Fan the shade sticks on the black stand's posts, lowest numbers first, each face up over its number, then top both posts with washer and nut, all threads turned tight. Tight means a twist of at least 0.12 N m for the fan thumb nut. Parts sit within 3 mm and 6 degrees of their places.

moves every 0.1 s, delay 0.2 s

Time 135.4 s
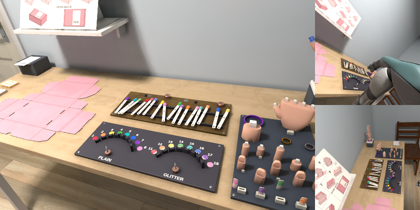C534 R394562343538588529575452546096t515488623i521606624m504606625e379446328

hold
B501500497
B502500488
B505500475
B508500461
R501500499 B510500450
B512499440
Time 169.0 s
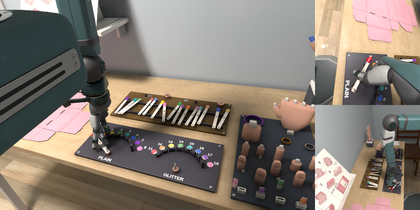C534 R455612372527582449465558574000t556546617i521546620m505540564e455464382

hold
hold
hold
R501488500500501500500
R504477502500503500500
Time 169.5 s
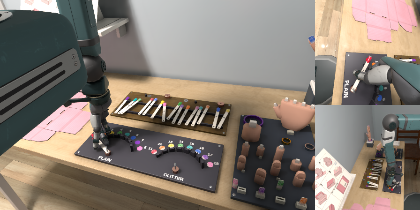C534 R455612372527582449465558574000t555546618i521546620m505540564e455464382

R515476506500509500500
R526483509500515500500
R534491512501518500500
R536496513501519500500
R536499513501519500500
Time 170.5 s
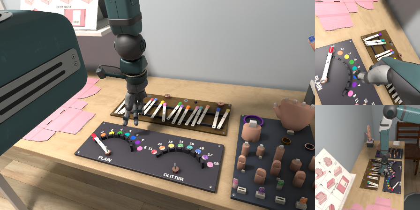C534 R483602383497583444507556583000t555546618i521546620m505540564e481456374

R545500516501519500500
R546500516501518500500
R548500516501518500500
R547501516501518500500
R541507514502515500500
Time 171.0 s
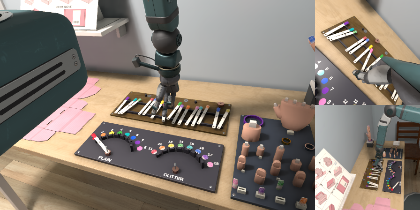C534 R508603392477584450536555575000t555546618i521546620m505540564e495460369

R532514511502512500500
R519518506
R508517502501502500500
R501511500
hold
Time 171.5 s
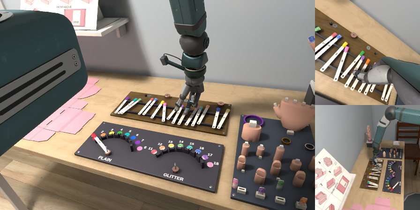C534 R519609396470584455547554570000t555546618i521546620m505540564e502470366

R500501500500500500500
R500500500
hold
Rt492501501
hold
hold
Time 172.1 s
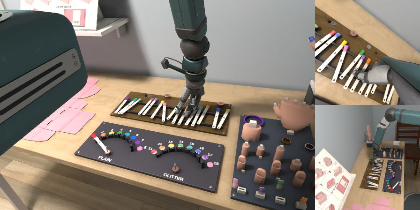C534 R519610396470584455547554570000t555546618i521546620m505540564e502471367

hold
hold
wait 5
R501501499
R501502499
R501505499
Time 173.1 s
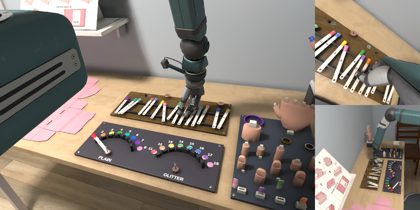C534 R519610396470584455547554570000t547547619i521546620m505540564e502471367

R500507500
R501505500
R501503500
R500504499t501500500
R499505499
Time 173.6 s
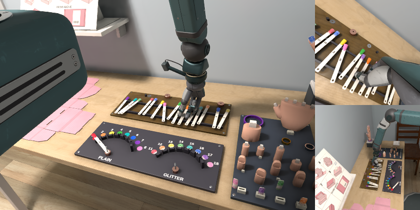C534 R520612396470584455547554570000t548545619i521546620m505540564e502473367

hold
R499505498t500502499
Rt501502499
Rt501501499
hold
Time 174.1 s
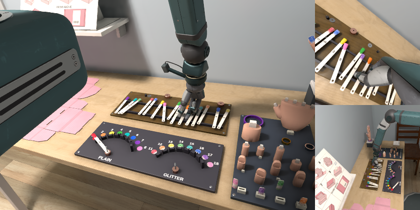C534 R519614396470584455547554570000t548545619i521546620m505540564e502474367

hold
Rt501500500
Rt497501501
Rt497500501
Rt497499501
Rt497499501
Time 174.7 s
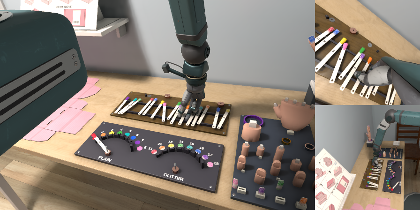C534 R520614395470584455547554570000t547546619i521546620m505540564e502474367

Rt497499501
Rt497500501
Rt497500501i500499500
hold
Rt498499500
hold
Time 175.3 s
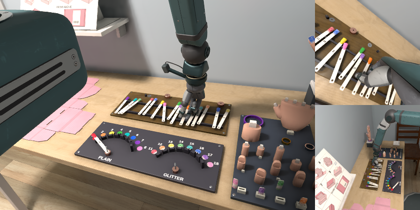C534 R520614395470584455547554570000t544545620i521545620m505540564e502474367

Rt498500500
Rt498502499i500501500
hold
R500499500
R500497500
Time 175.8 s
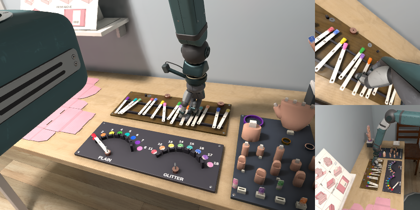C534 R520614395470584455547554570000t543545620i521545620m505540564e502474367

R500495500
R499494500
R499494500
R500493501
R501494501
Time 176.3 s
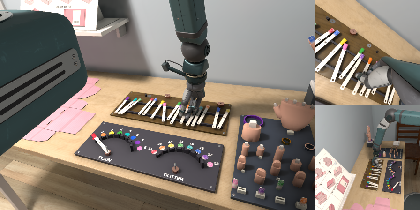C534 R519611395470584455547554570000t543546619i521546620m505540564e502472367

hold
R500500499
hold
hold
R497489499500499500500
R492479497500498500500
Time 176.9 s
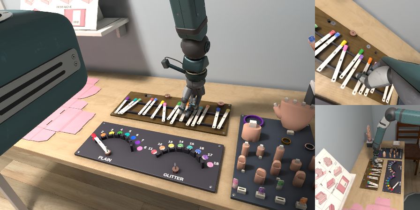C534 R520610395470584455547554570000t543546619i521546620m505540564e502470366

R476479492500494500500
R459487485499490500500
R450495482499487500500
R448498481499486500500
R447500481498484501500
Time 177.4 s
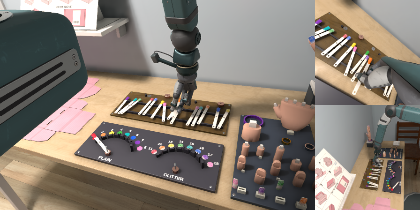C534 R508603391475584452540554574000t543546619i521546620m505540564e495459368

R447500481498483501500
R447501481498483500500
R448500481499482500500
R450500481499482500500
R452500482499482500500
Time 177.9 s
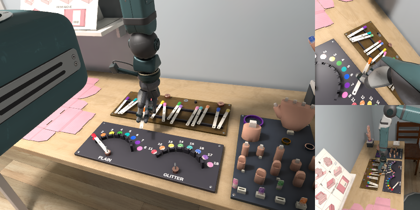C534 R481603381490583445516556581000t543546619i521546620m505540564e479455375

R456502484499483500500
R462505486499484500500
R475509491499489500500
R487512495499494500500
R495509499
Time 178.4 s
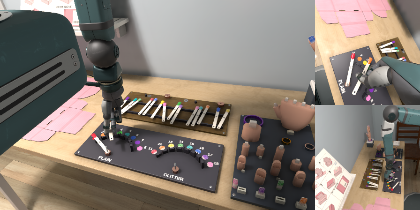C534 R459604372509582444489557581000t543546619i521546620m505540564e461457379

hold
hold
hold
R499500501
R498501501
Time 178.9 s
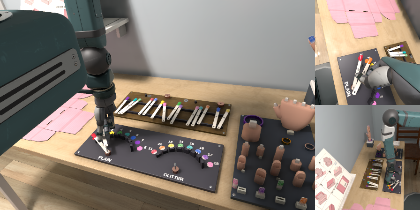C534 R457607372510582443488557581000t543546619i521546620m505540564e460459380

R498502501
R500503501
R501504500
R501504499
R500503499
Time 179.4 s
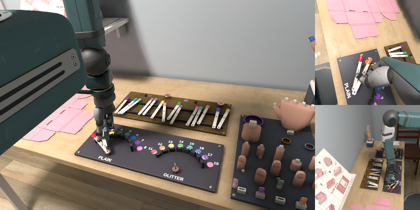C534 R457608372509582443488557581000t543546619i521546620m505540564e459460381

R500502500
R500502500
R500502500
hold
hold
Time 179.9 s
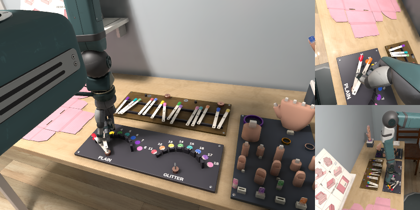C534 R457609372509582443488557581000t543546619i521546620m505540564e459462381

hold
R501501500
hold
R500501500
hold
hold
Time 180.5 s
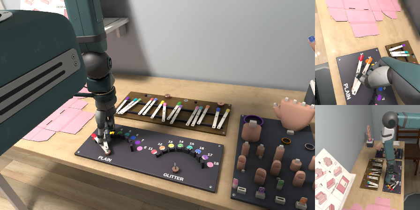C534 R457610372509582443488557581000t543546619i521546620m505540564e460462381

hold
R500497500
R500495500
R500494500
R500496499
R501497499
R503497499500499500500
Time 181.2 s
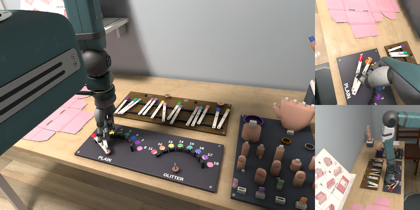C534 R457608372509582443488557581000t543546619i521546620m505540564e459460381

hold
hold
hold
R498502500500498500500
R497503501500496500500
R498504501
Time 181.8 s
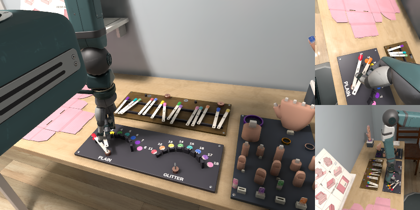C534 R457607372511582444487557581000t543546619i521546620m505540564e460460380

R499504500
R500504499
R501504499
R501503500
R500502500
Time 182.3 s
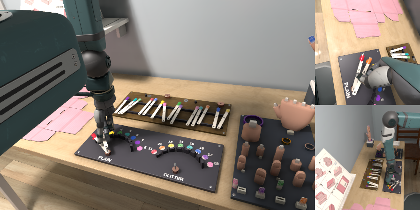C534 R457609372512582444485557580000t543546619i521546620m505540564e459462381

hold
R500501500
R500501500
hold
hold
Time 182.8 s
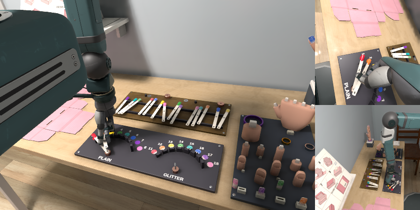C534 R457610372512582444485557580000t543546619i521546620m505540564e459462381

R500498500
R500497500
R500496500
R500496500501500500500
R501494499508499499500
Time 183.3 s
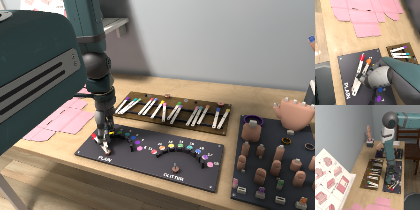C534 R457610372512582444485557580000t543546619i521546620m505540564e459462381

R502493497514498499500
R502494497511499499500
hold
hold
hold
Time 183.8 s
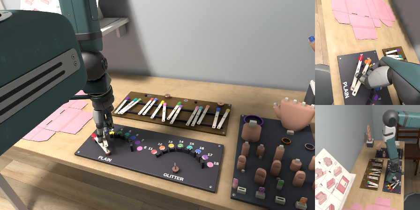C534 R458607372514589456484546587000t543546619i521546620m505540564e460459380

R498501501500499500500
R497502502
R497504502
R499504501
R501504500
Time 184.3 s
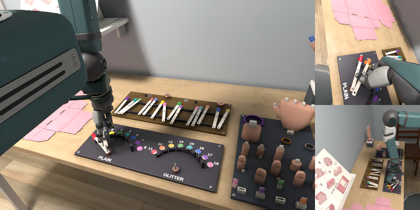C534 R457608373514589456483546587000t543546619i521546620m505540564e459460381

R501503500
R501502500
hold
R500501500
R499501500
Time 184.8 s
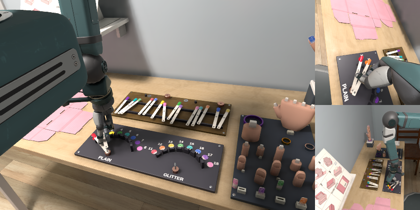C534 R457609373514589456484546587000t543546619i521546620m505540564e459462381

hold
R499500500
hold
R500500499
R501500499
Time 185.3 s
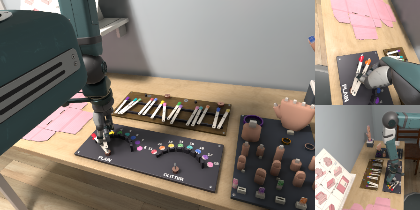C534 R457610373514589456483546587000t543546619i521546620m505540564e459462381

hold
R501500501
hold
R500501500
hold
